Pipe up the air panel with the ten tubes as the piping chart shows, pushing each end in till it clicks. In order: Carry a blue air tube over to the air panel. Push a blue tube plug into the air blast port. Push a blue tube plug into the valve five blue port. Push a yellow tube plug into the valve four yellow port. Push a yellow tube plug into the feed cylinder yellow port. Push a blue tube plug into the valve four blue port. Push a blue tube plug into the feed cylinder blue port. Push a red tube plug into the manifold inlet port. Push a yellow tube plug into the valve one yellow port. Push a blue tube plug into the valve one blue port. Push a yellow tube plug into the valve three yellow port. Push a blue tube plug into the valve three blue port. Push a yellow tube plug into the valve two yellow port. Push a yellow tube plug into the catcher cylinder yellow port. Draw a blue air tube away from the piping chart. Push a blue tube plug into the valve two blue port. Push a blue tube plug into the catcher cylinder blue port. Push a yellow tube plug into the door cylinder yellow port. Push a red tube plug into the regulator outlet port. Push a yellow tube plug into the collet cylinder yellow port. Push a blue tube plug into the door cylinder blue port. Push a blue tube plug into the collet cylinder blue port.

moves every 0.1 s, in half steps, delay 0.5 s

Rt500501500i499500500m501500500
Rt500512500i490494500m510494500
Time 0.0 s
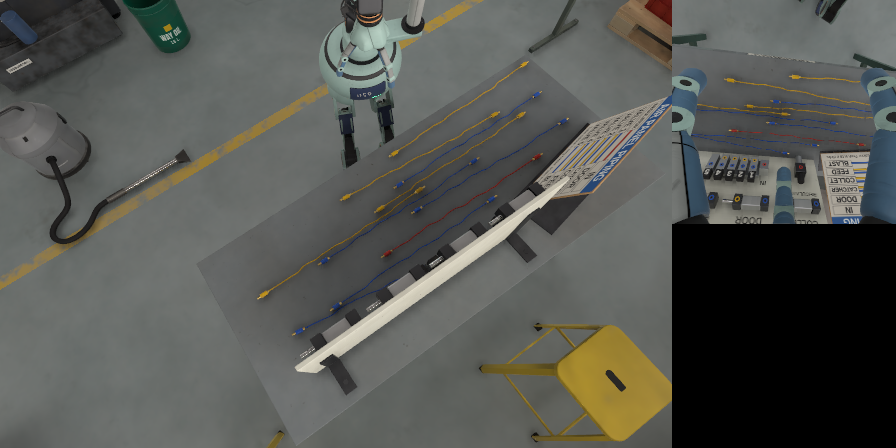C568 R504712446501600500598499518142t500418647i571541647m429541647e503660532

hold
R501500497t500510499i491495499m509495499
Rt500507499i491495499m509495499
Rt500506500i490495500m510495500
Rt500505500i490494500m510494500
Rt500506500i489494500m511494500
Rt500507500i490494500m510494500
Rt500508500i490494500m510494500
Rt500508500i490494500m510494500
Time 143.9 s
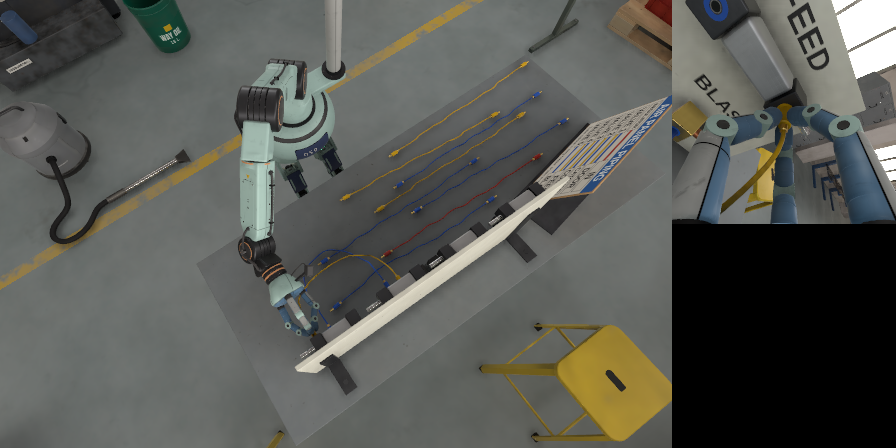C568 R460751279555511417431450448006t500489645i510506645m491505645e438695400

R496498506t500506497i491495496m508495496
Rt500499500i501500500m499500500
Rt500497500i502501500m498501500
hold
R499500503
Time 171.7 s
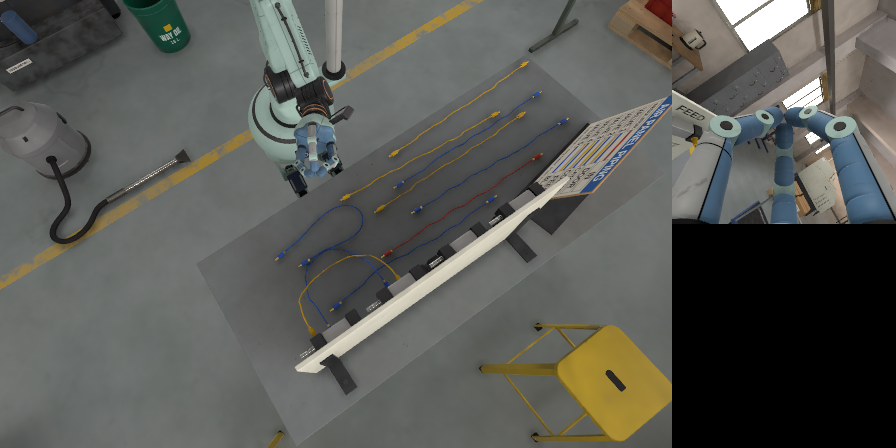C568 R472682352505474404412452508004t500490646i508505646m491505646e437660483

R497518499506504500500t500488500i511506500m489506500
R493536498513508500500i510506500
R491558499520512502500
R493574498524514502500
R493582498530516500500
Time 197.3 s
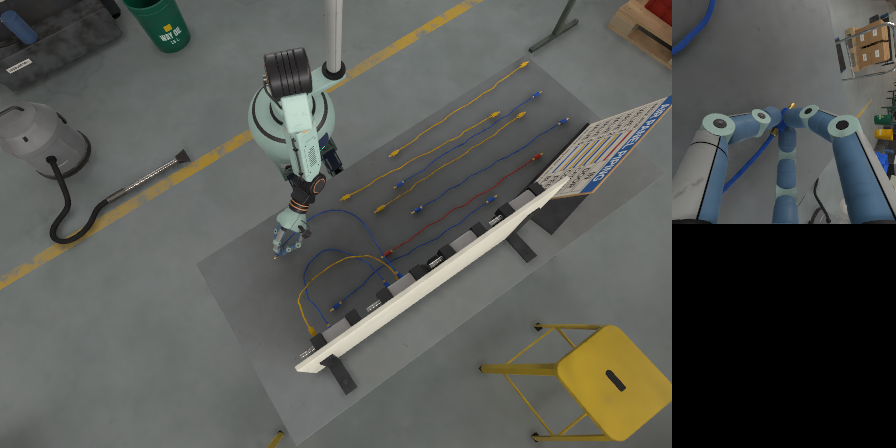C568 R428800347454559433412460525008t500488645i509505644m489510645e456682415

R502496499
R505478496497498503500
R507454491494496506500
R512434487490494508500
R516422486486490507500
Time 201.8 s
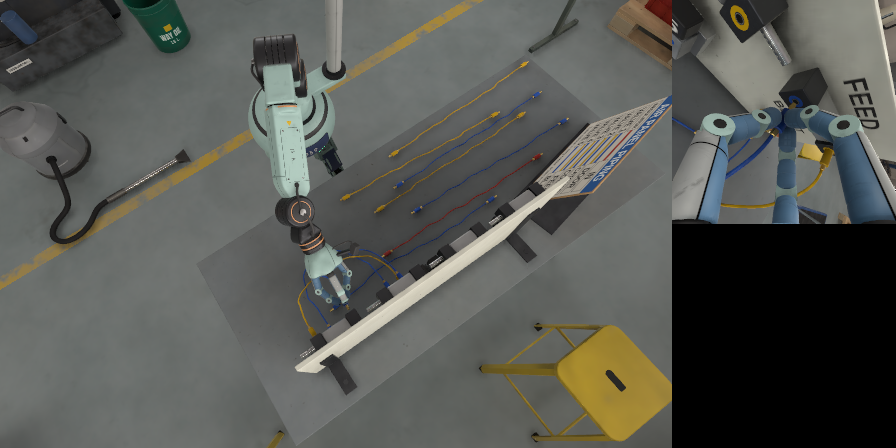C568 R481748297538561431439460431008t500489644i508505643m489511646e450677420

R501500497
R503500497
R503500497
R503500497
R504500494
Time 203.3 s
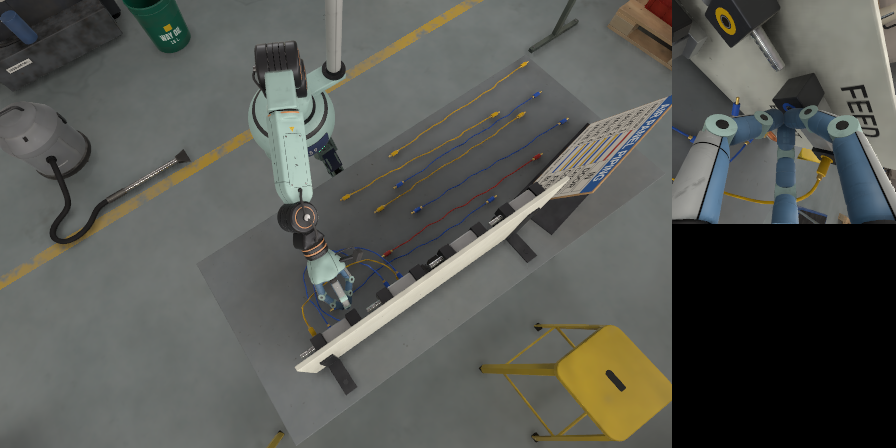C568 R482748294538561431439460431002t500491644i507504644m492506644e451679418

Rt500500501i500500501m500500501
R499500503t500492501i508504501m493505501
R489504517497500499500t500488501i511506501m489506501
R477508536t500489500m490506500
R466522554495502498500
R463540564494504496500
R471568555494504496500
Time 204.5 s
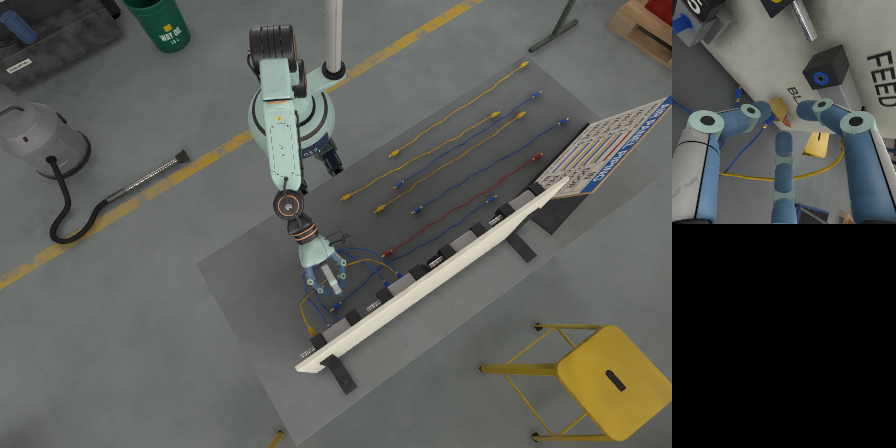C568 R475755306538558428437459434029t500477647i520511647m480511647e449674424

R527588461503502501500
R529574456
R527556461503500501500
R519536470
R511518483
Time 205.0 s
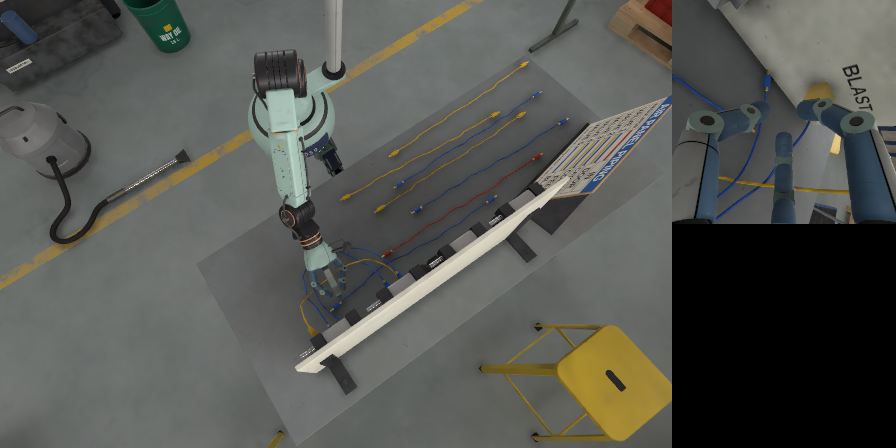C568 R474783308535557426434459437030t500477647i520511647m480512647e450682414

hold
hold
hold
R505502485t500506500i494497500m505497500
R511504471t500503499i498499499m502499499
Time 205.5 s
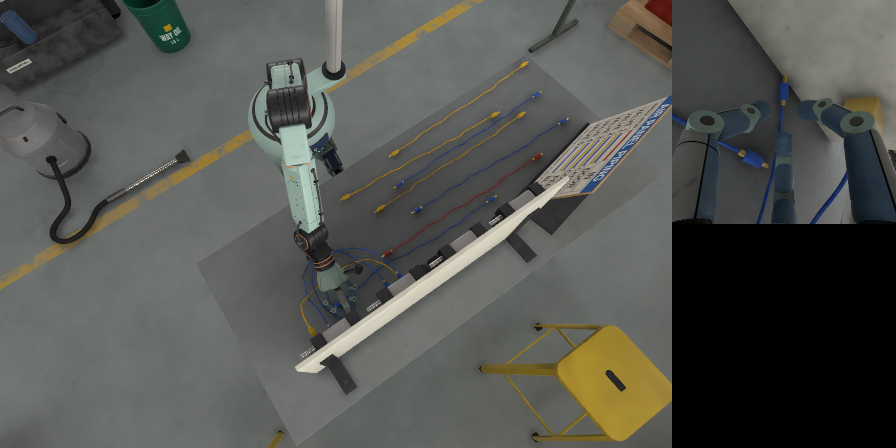C568 R481799298535559427434460436030t500477647i520511647m480512647e454696401

R518508462t500505498i493496497m506496497
R521512457t500505500i495497500m504498500
R518518460t500503501i497498501m502499501
R514524468t500502501i498499501m501499501
R508524480t500504500i497498500m503498500
R504520492m504498500
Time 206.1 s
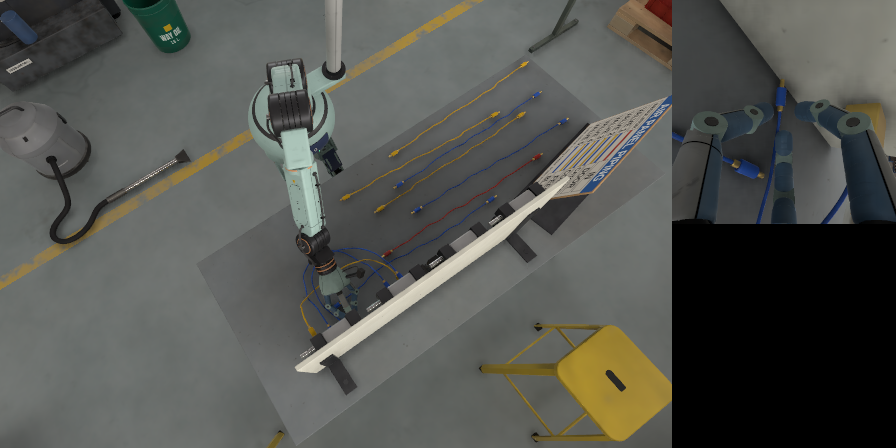C568 R482799295535559427434460436023t500481647i517510647m483510647e455699399

Rt500503500i498499500
R501504502t500502498i497498498m502498498
R503504514t500505497i494497496m504495496
R508502529
R512500540t500504498i495497497m503495498
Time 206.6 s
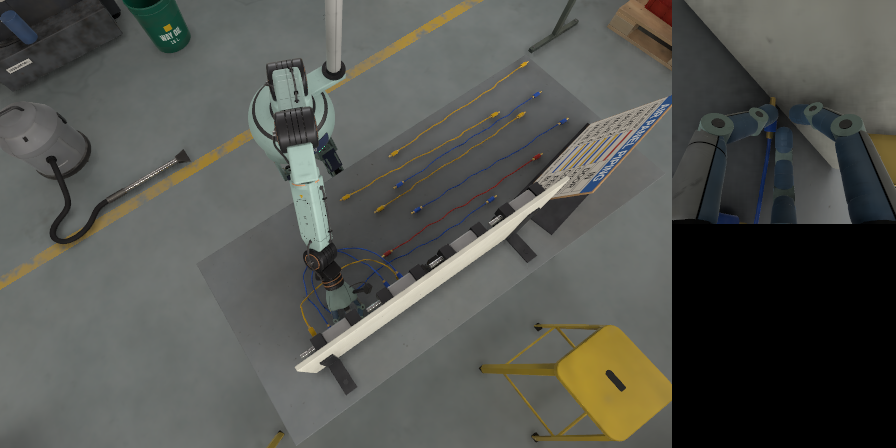C568 R486805285535559427434460436014t500485646i512507647m486508646e457708393

R515500542t500504499i495498498m503496499
R512500540t500502500i498499500m501498500
R510498535t500501500i498499499
R504484528t500497500i501501500m497500501
R497468522t500491501i508505501m491503502
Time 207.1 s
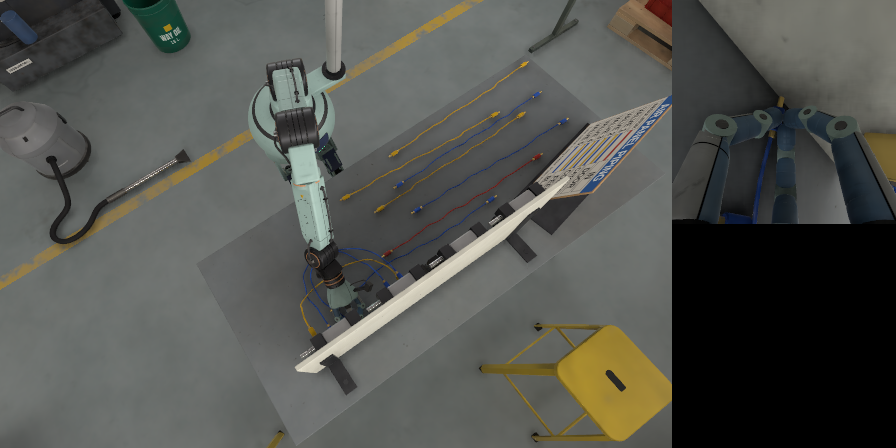C568 R487806288535559427434460436002t500490645i507504644m493507643e458707394

R488468532t500487502i512508503m488506503
R481478547i512507502
R482488545t500494501
R485496535
R492502520
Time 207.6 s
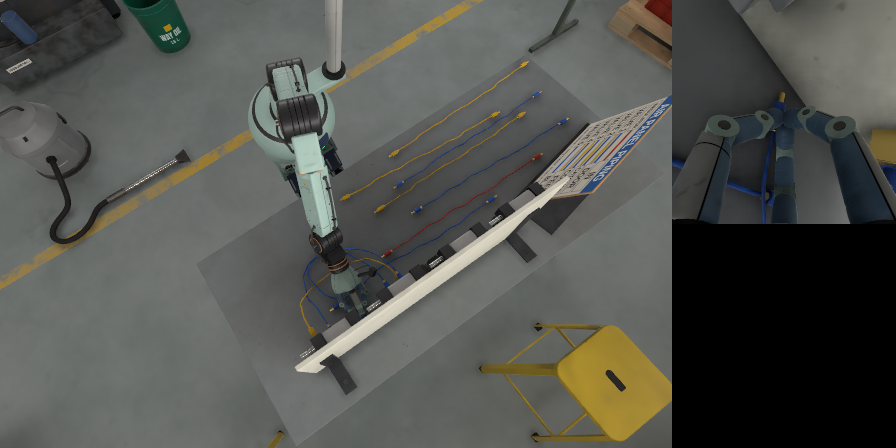C568 R490804298535559427434460436001t500491645i507503644m492505644e460701399

hold
hold
hold
hold
hold
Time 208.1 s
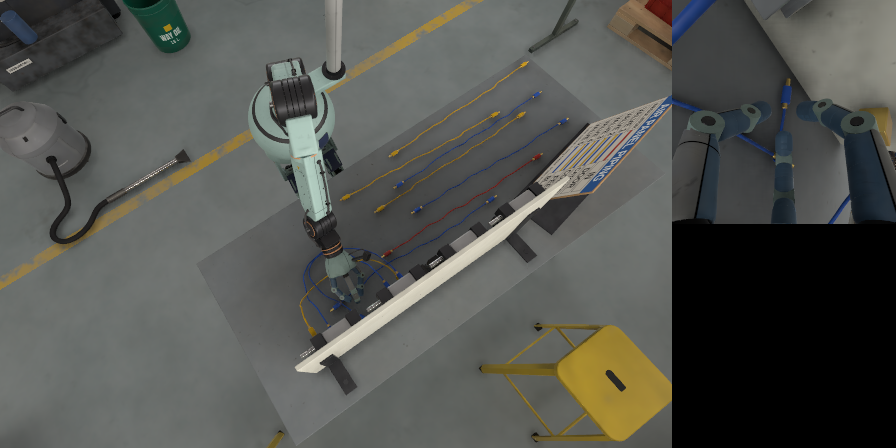C568 R486799309535559427434460436028t500478647i520511646m481511647e458693405

R500502500
Re501496491
R500502500e503490484
Re503486478
Re504486475
R498502501e505484471
Re504484469
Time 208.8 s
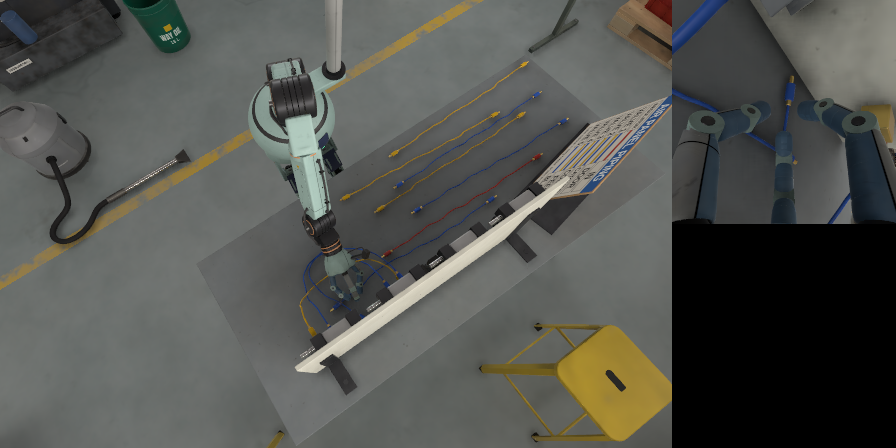C568 R486800309535559427434460436029t500477647i520511646m481511647e458692405

Re504484469
R501504502e505486471
R501498502e504486475
R500498500e502490480
Re500494487
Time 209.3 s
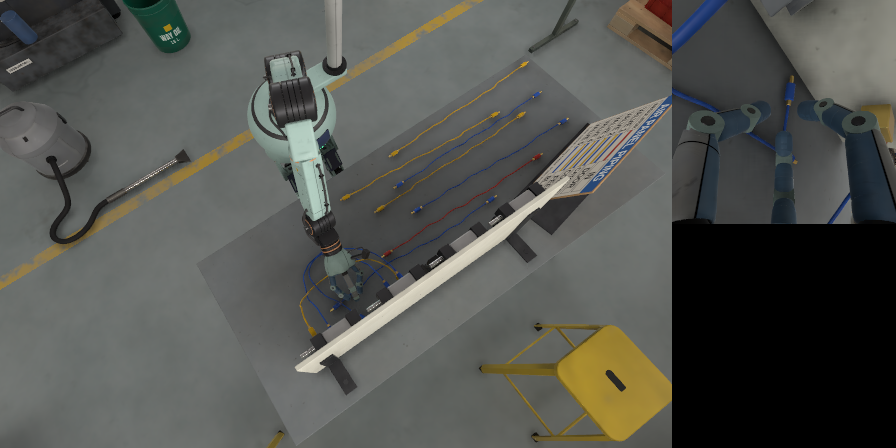C568 R486799309535559427434460436029t500477647i520511646m481511647e458689399

hold
hold
hold
hold
hold
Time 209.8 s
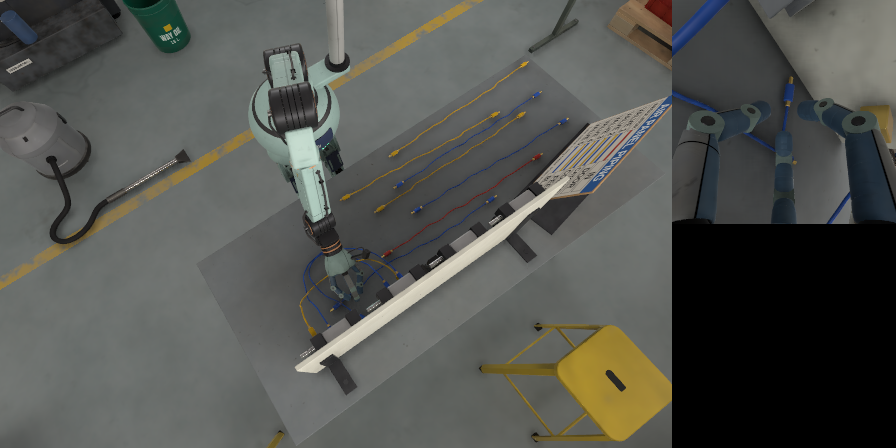C568 R486800309535559427434460436029t500477647i520511646m481511647e459685392

R499500492500490500500
R495500487500480500500
R493502481499474498500
R493502479499468498500
R492502477500464500500
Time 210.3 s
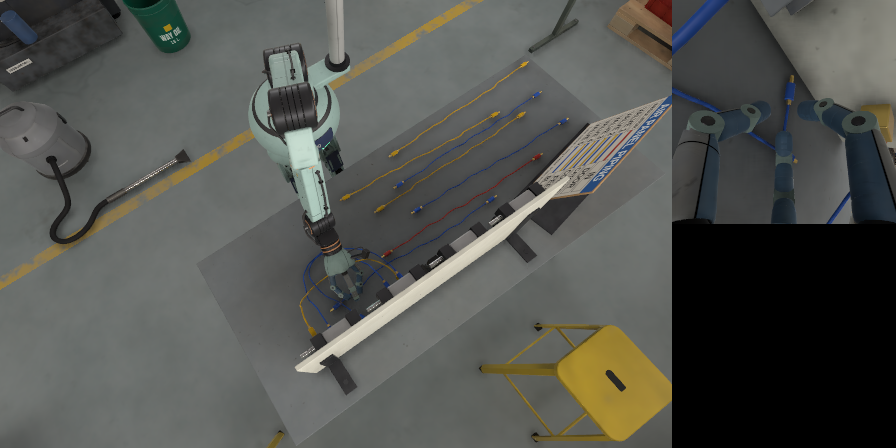C568 R486800309535559427434460436029t500477647i520511646m481511647e459685392

R492502477500464500500
R493502479500468500500
R491504482502470499500
R493502486502476499500
R496502489500482500500
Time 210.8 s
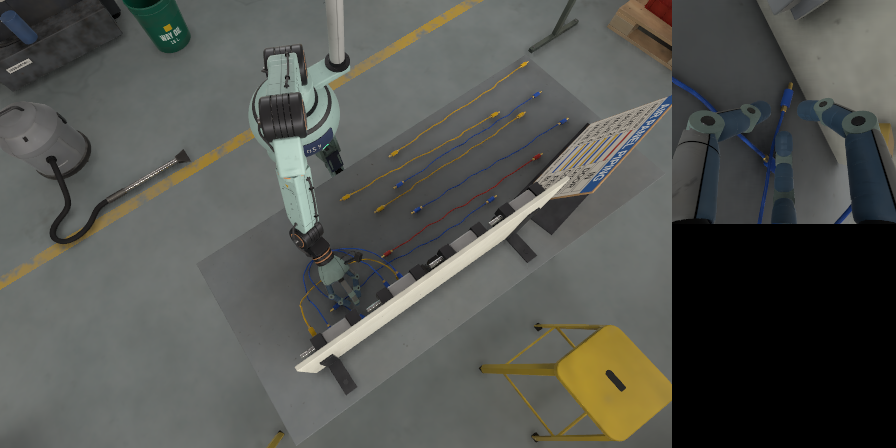C568 R485800305550558436450459424029t500477647i520511646m481511647e453688388

hold
hold
hold
hold
R513504489
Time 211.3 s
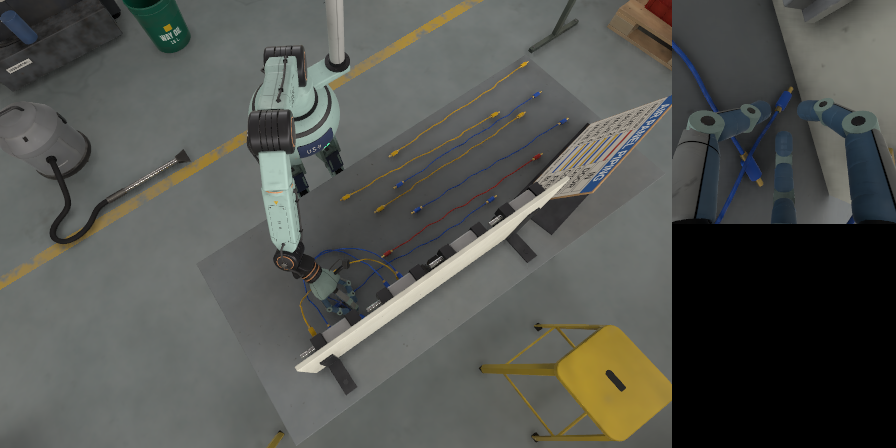C568 R483801300565559452472460413029t500477647i520511646m481511647e446695384

R526508478
R535520473500498500500
R533528474
R521532482
R508526493t500507500i496498501m506497500
R502520499t500511500i490495500m510494500
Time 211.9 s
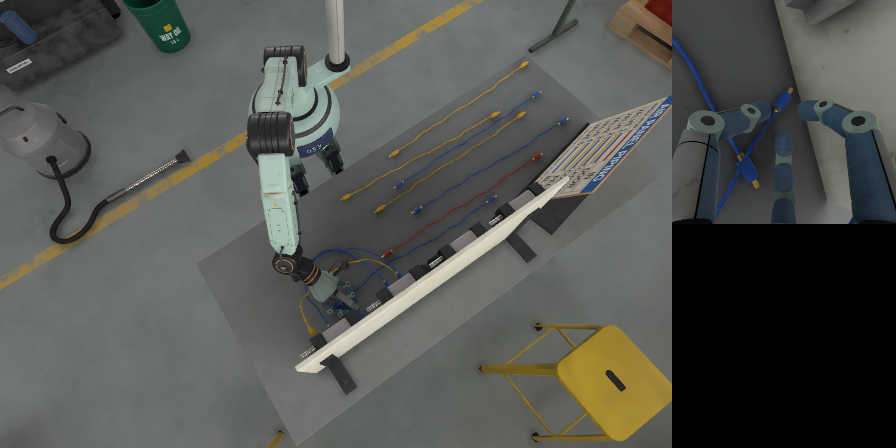C568 R484801299566559453474459413029t500477647i520511646m481511647e445697383

R501520497t500508501i490494500
R501516497t500497501i495497499m498498500
R501516497t500496501i498498499m499495499
Rt500501500i497498498m504491497
R500512500t500504499i493496496m508490495
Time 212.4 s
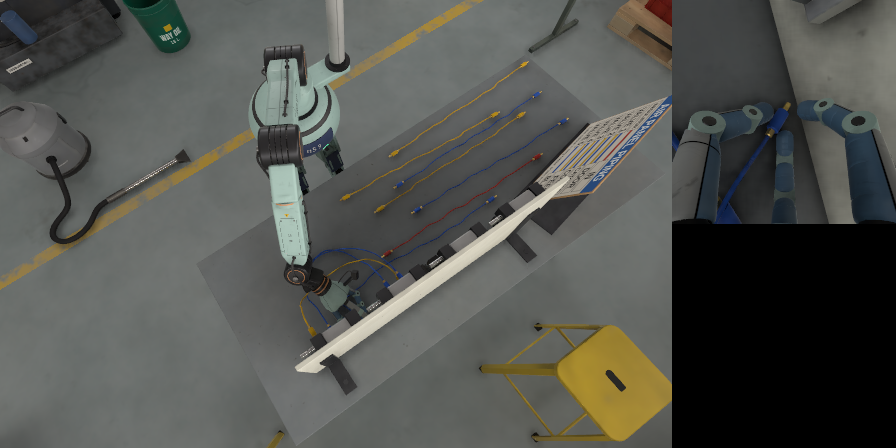C568 R491807294567558453474459412025t500482646i520511646m483512646e449705380

R500510500t500506498i490495494m511488493
R499508498i493496496
hold
R499506498i494497497
hold
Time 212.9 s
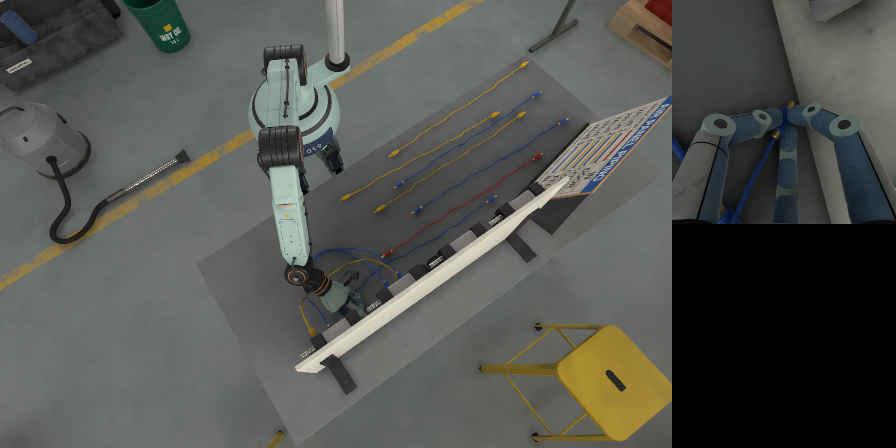C568 R491808294567558453474459413009t500490644i511506646m490512647e449707380

hold
R500502500
R500496500
R499490503i495498498
R494482508i498500500m507489495
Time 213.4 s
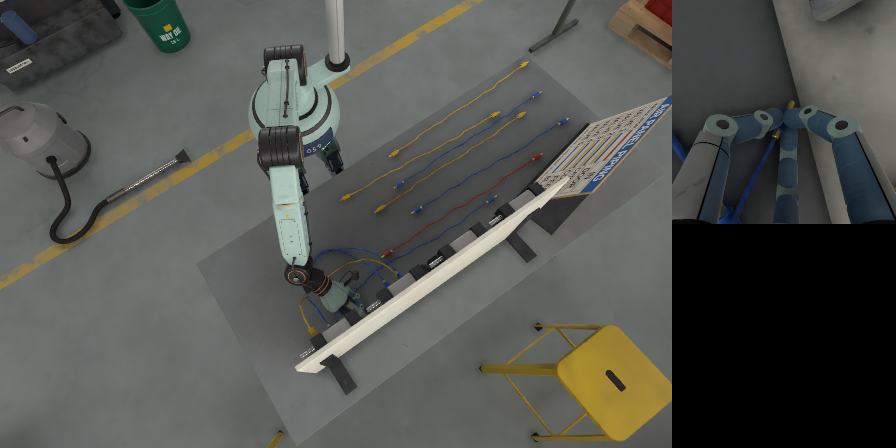C568 R491808294567558453474459412006t500490644i508504644m491511647e449706380

R483472523t500505498i501501501m505490496
R473464537
R467464544t500506497
R470468540i497499498m507490495
R483480525t500508496i496498497m508490495
Rt500509496i495498497m509489494
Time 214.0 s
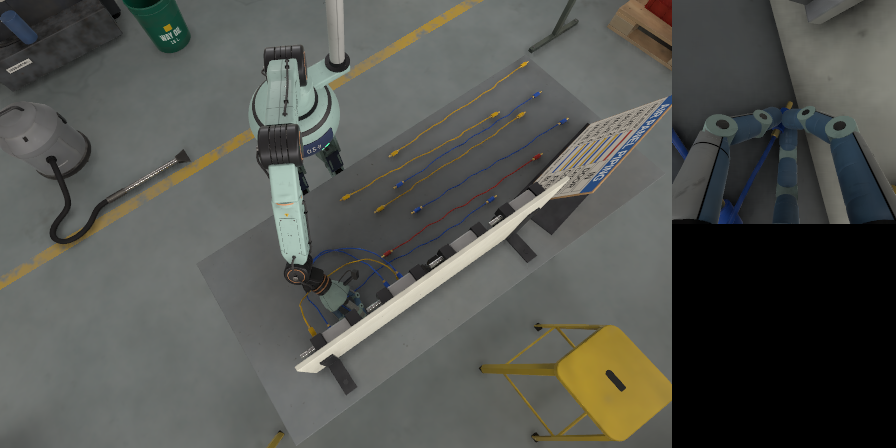C568 R490806294566559453474459412005t500489645i506503644m491511646e449704381

R500502500t500508496i499499499m507490495
Rt500506497i501500501m506491496
R498496501
R492478507499506498500i501500501
R484456514499512496500
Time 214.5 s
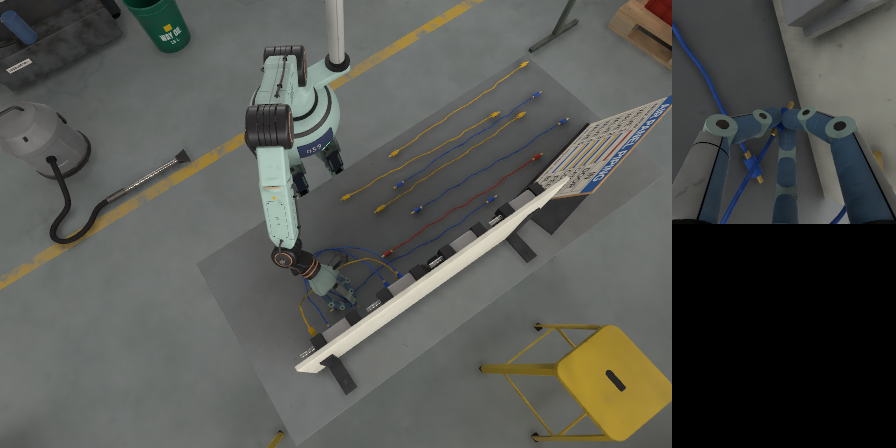C568 R483797304566558453474459413005t500489646i506503643m490510647e445692385

R478436521497516497500
R474424522496518495500t500505498i502500501m504492497
R473418520496520495500t500504498i503501501m503493497
R474416518494520496500i500501500m504493497
R478414510497520497500t500506497i498500499m505492497
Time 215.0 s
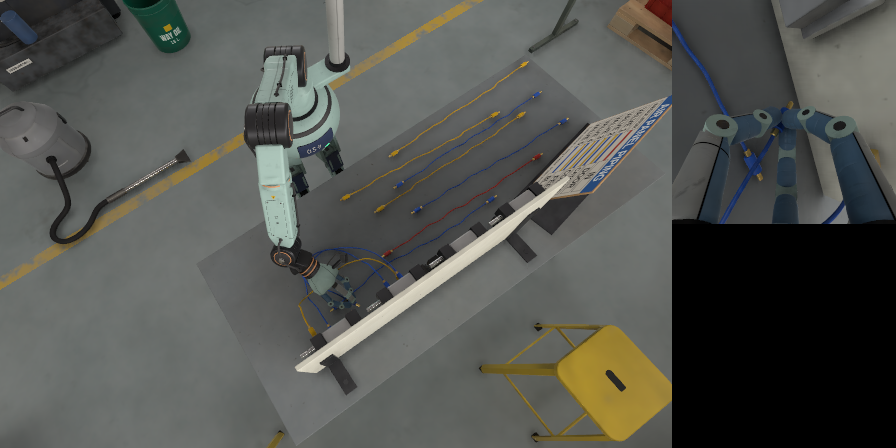C568 R483796304566558452473459413006t500489646i506503644m490510647e445690386

R484412502497520499500t500504498i499501500m503494498
R493412492500518500500
R502414482505516502500
R512426468508512506500
R523440456509510507500
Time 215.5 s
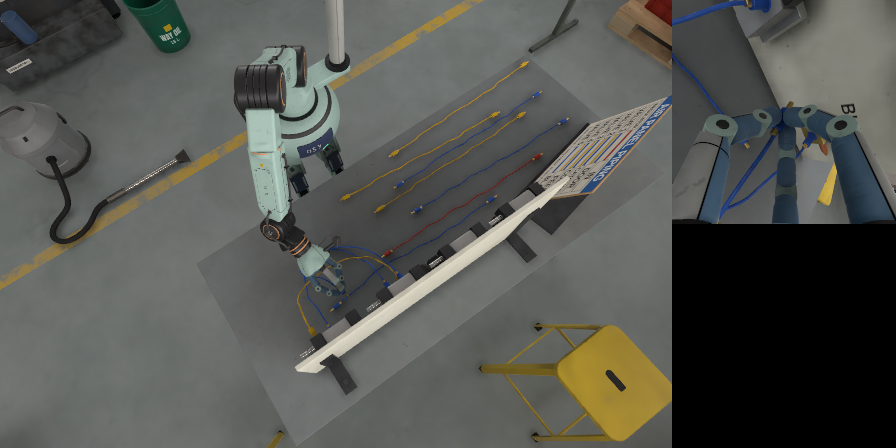C568 R476775310559553439456457421007t500488646i508504645m490510647e444672399

R524470453506506506500
R522492460
R513502476
R506502494500500500500
hold
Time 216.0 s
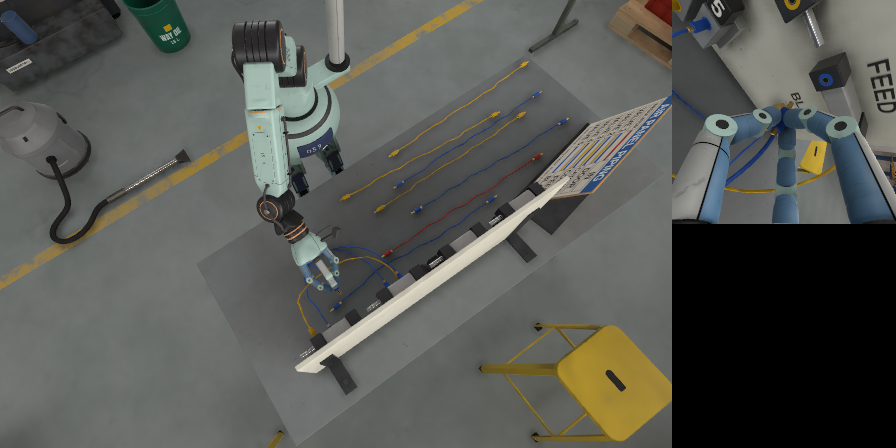C568 R474752306548555432445459428007t500488646i507504644m489510647e446659413

hold
hold
hold
hold
hold
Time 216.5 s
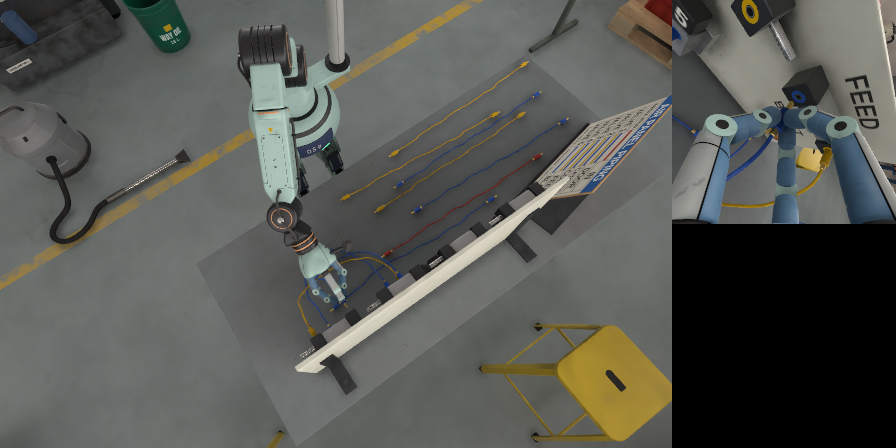C568 R479748298545559432444459428007t500488646i507504644m489510647e449661411

hold
hold
hold
hold
hold
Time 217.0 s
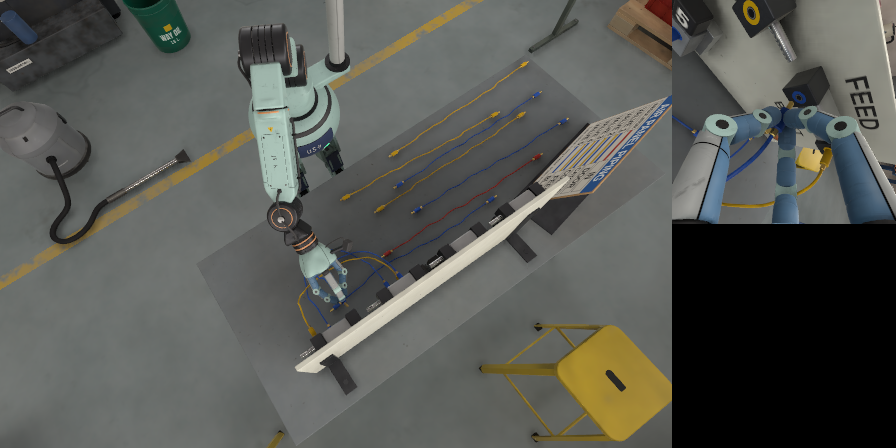C568 R479748298545558432444459428007t500488646i507504644m489510647e449661411

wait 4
R502500495501512502500t500505497i500499499m504495497
R506500492501522502500t500506497i499499499m505495497
R505500496501516502500
R502500499
hold
hold
R506496498500504500500
R511494496501508502500
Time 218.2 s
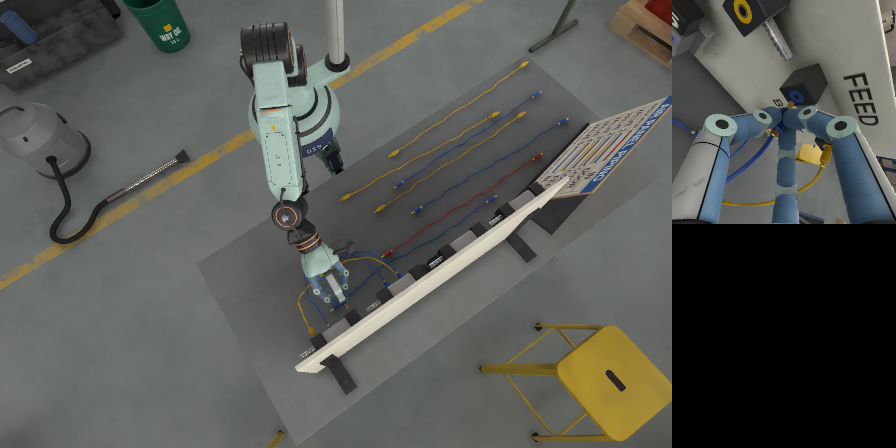C568 R479748297539559429439459432006t500489645i507504644m490510647e450661412

R509496495
R506500494
R502502493
R500504494
R501504496
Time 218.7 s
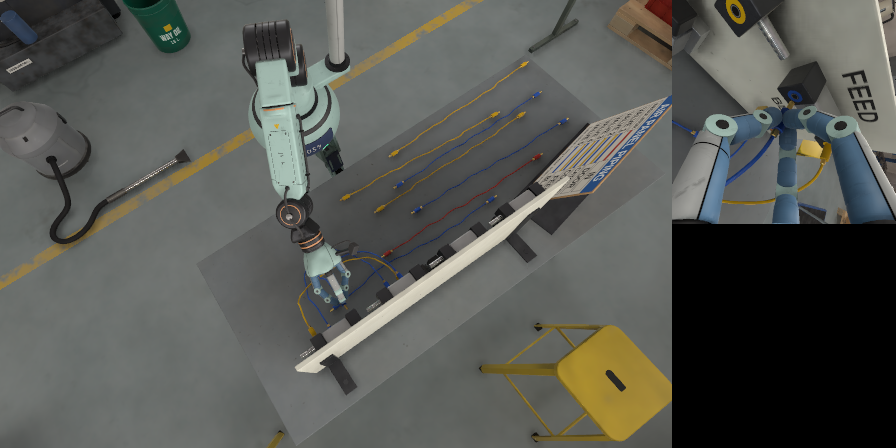C568 R480748297536559428436459435006t500489645i507504644m490511647e451661412

R501502496
R501500497
R501498497
R503498497
R505500496
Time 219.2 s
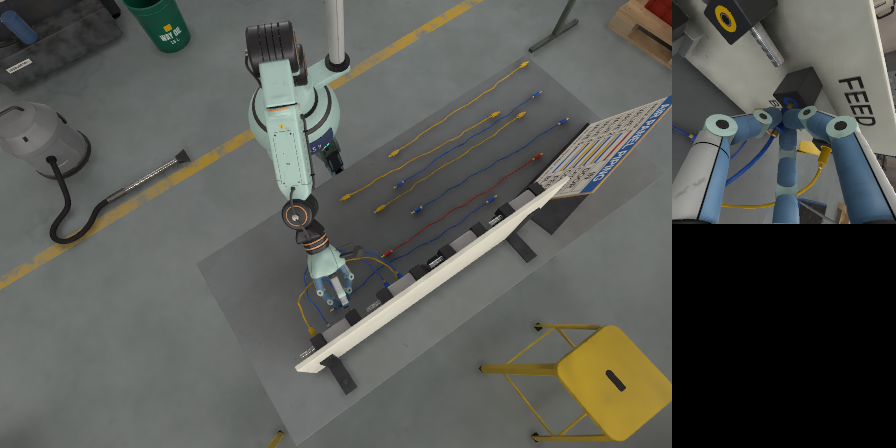C568 R481748296534560427435459436006t500489645i507504644m490511647e452661411

R504500494
R504500494t500506497i499499499m506493496
R504502492t500507497i497499499m507492496
R506502492t500508496i496498498m508491495
Rt500509495i496497497m510491494
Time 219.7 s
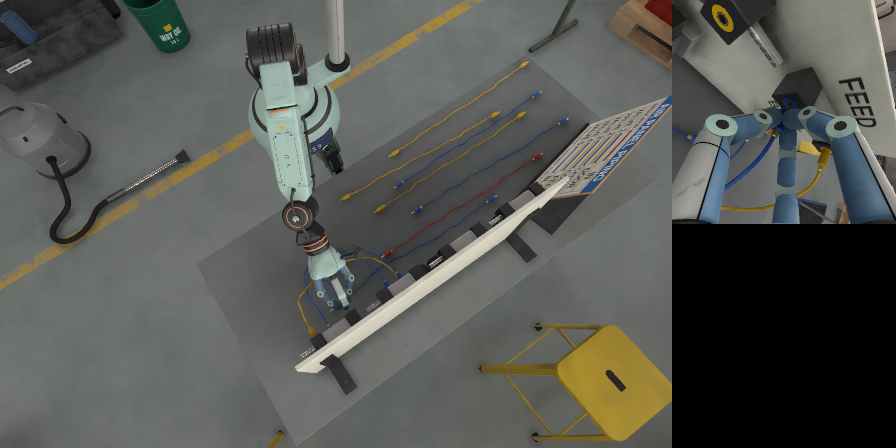C568 R481748295534560427435459436006t500489645i506504644m490511647e453662411

Rt500510495i495497497m511490493
Rm512490493
Rt500510495i496497497
hold
Rt500507496i497497498m509492495
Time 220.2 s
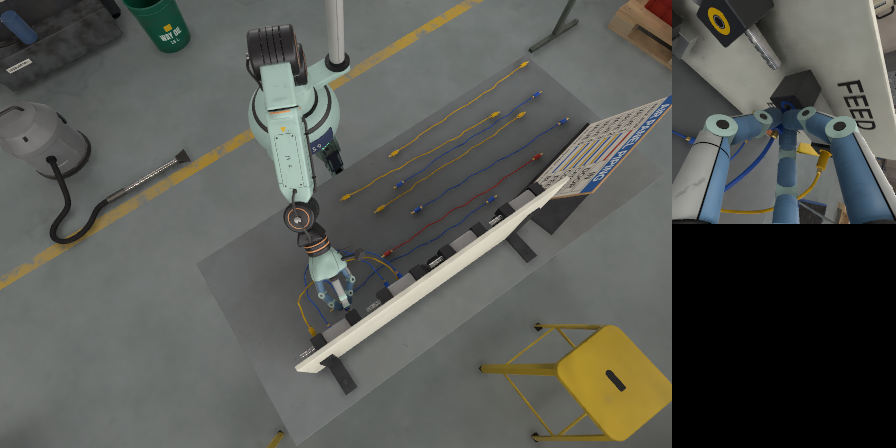C568 R482748294534560427435459436005t500490645i505503643m490511647e453662410

Rt500503499i499499500m503497499
R501502497t500499500i501501500m498500500
Rt500493501i507504501m491503501
Rt500492501i508505502
Ri507504502
Ri504502502m497500500
Rt500498501i504502502m498499500
R501500502499500498500m499498500
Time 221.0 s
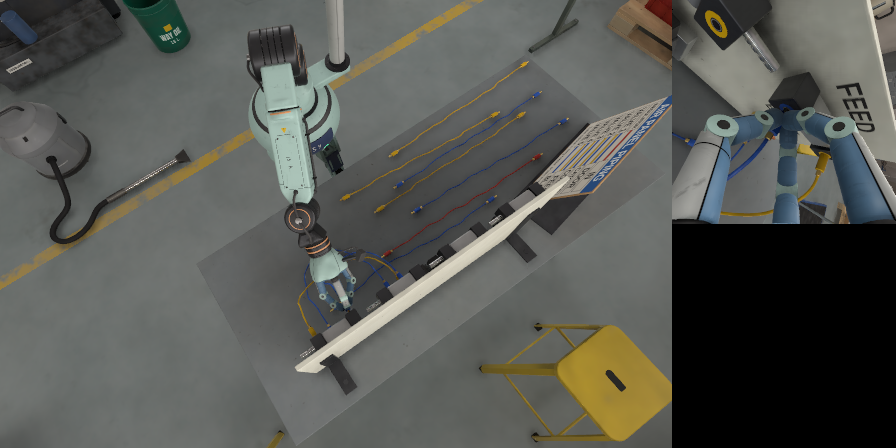C568 R482748293534560427435459436002t500491645i505503643m493510646e453662410

R499504503491496493500i503501501
R497506503481494488500t500499500i502501501
R494506502474494486500m500499500
R494506502473492484500
R494506502473492484500
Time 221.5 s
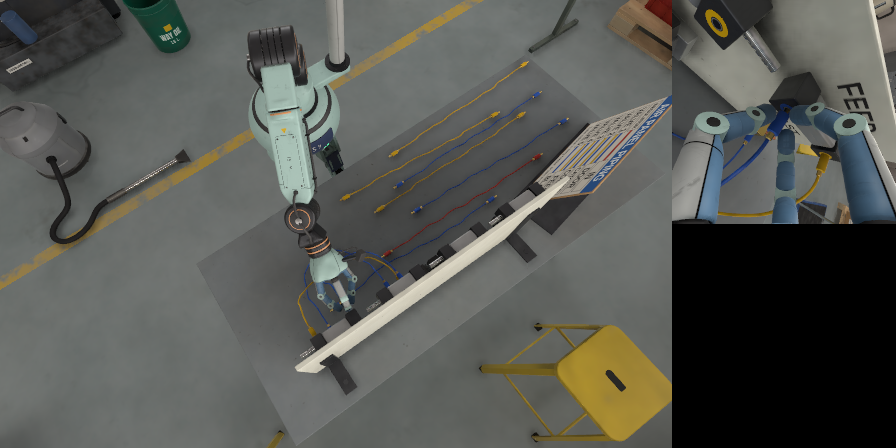C568 R482748293534560427435459436019t500483646i513508645m484511647e453662410

R494508502473492484500
R495508504473492484500
R495508504473492484500
R497508503476494485500
R497508503478494486500
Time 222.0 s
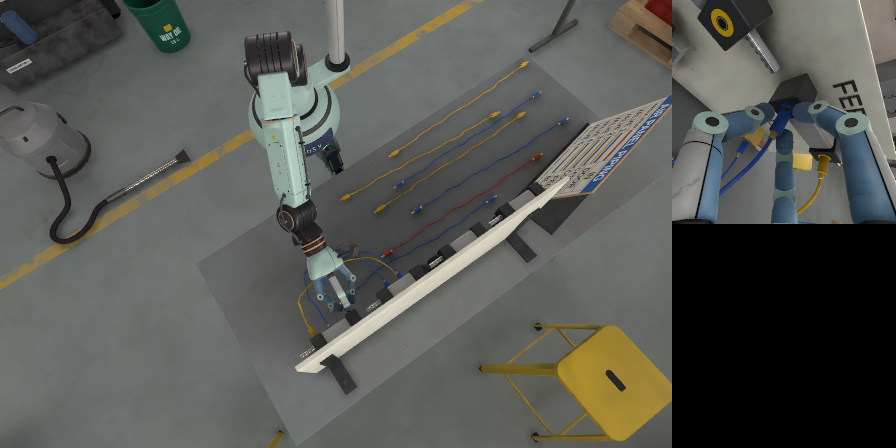C568 R482749294543543421434455440022t500481646i516509647m483510647e451664407

R498504501487496492500
hold
hold
hold
hold
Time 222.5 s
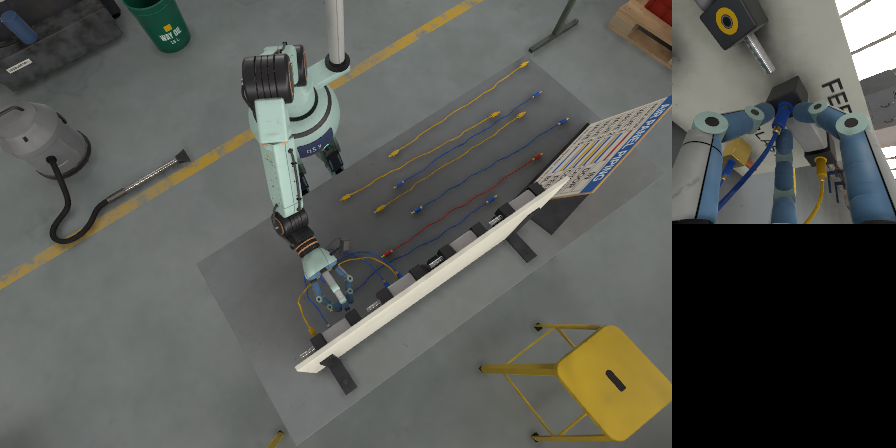C568 R481751295553517417431451447022t500481646i516509647m484510647e448672400

hold
R502502499t500504500i496497500m504497500
R502504499
R502504499t500504500i495497500m505497500
Rt500504501i495497500m505497500
R499498498t500504501i495498500m505497500
R501496497t500505500i497499500m501500500
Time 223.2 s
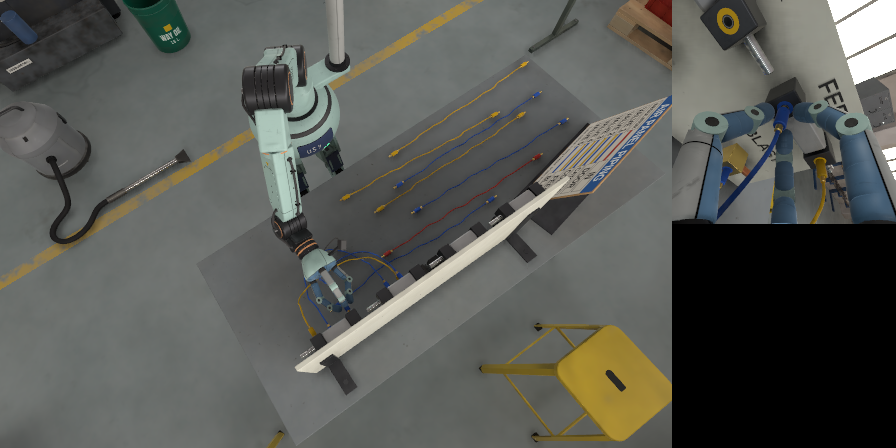C568 R480751295554510417431450448022t500481646i516509647m484510647e448674397

R504496492t500509494i488493492m513493492
R509498488t500518488i476487482m525486481
R510500486t500524483i469482473m533481472
R510500486i470484475
R510500486m531482474
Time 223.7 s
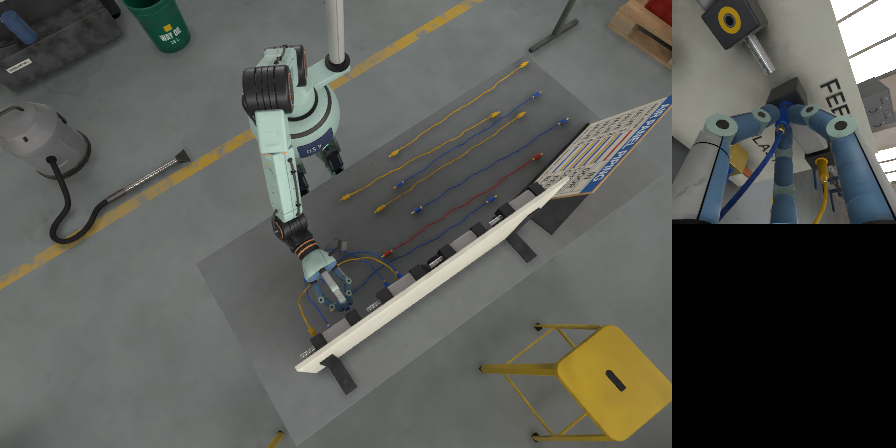C568 R481751294554510417431450448010t500486648i511506648m488507648e448675397

R510500486i471485476
hold
hold
hold
hold
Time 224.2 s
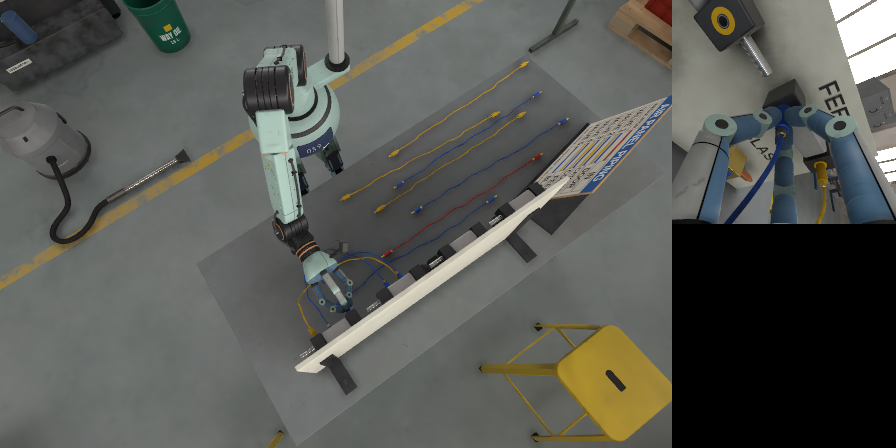C568 R481751293554510417430450448006t500489645i509504645m490506646e448675396

R509500488
R510500486
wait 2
R504500494
R501500502t500518490i477489484m524485483
R499500503t500506497i491496495m509494495
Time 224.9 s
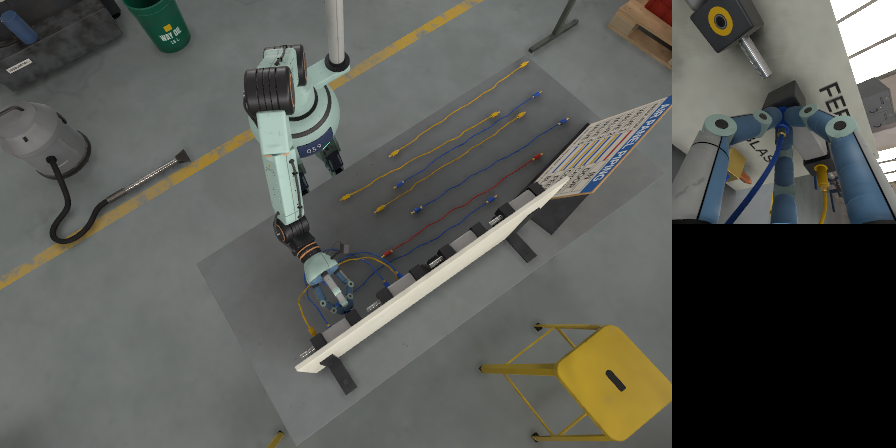C568 R482751292554510417430450448006t500489645i509504645m490506646e449676396

Rt500499500i501500500m499500500
Rt500497500i502501500m498501500
hold
hold
R499500503t500495500i506503500m495503500
